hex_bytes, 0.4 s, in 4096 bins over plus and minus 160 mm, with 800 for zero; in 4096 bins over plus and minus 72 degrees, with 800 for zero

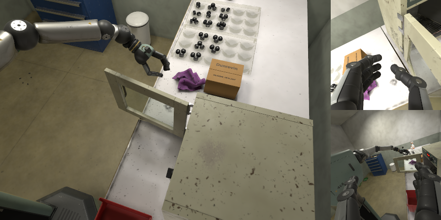R -367 481 -176, 2 7 100, 96 27 -4, 126, tips 0 -75 145, 23 74 147, 0 74 147, -23 74 147. L -27 747 659, 73 58 -36, -62 33 -71, 21, tips 0 20 145, 23 -18 147, 0 -18 146, -23 -18 147. Camera 1084, -2 86 52, 100 2 0

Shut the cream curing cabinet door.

8007F980080080080000080080080080080080080080080080080080083FA9785A8017FE7F5D51800800800800800800800800800800800800
